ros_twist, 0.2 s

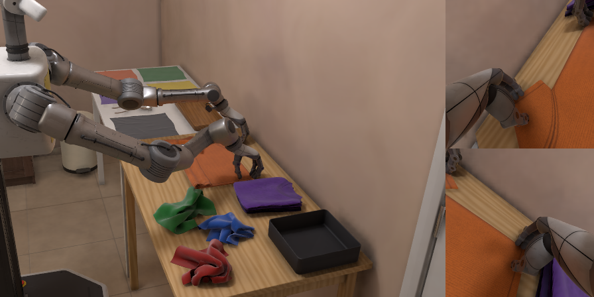R 805 -44 797, 0 0 -100, 100 6 0, 34, tips 14 26 134, 25 76 135, 7 76 135, -11 75 131. L 859 260 797, 1 0 -100, -89 45 -1, 40, tips 14 -22 134, 25 -79 135, 7 -79 135, -12 -78 131. Base. Camera 180 -1642 1747, 28 85 -44, 95 -30 4

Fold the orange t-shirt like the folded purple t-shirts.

right_twist: {linear: {x: -0.007, y: 0.000, z: 0.000}, angular: {x: 0.00, y: 0.00, z: 0.00}}
right_gripper: {position: 0.014}
right_thumb: {thumb_x: 0.006, thumb_y: 0.069, thumb_z: -0.020}
right_index: {index_x: -0.005, index_y: -0.039, index_z: -0.010}
right_middle: {middle_x: 0.000, middle_y: -0.023, middle_z: -0.005}
right_ring: {ring_x: 0.000, ring_y: -0.007, ring_z: 0.000}
left_twist: {linear: {x: -0.010, y: 0.005, z: 0.000}, angular: {x: 0.00, y: 0.00, z: 0.00}}
left_gripper: {position: 0.019}
left_thumb: {thumb_x: 0.006, thumb_y: -0.072, thumb_z: -0.020}
left_index: {index_x: -0.005, index_y: 0.041, index_z: -0.010}
left_middle: {middle_x: 0.000, middle_y: 0.021, middle_z: -0.006}
left_ring: {ring_x: 0.000, ring_y: 0.012, ring_z: 0.000}
cmd_vel: {linear: {x: 0.000, y: 0.000}, angular: {z: 0.00}}
